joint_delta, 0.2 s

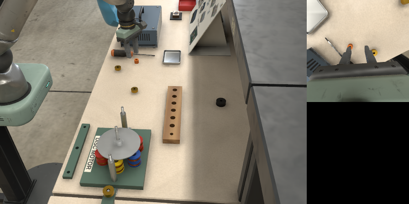R joints -5 34 35 104 -30 50 85, 490 252 69, 7 -4 -100, -50 -86 0, 38. Torso joints 525. Camera 726 -932 782, -10 76 -64, 99 10 -4

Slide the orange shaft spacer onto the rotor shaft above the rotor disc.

R463540487464480498526500
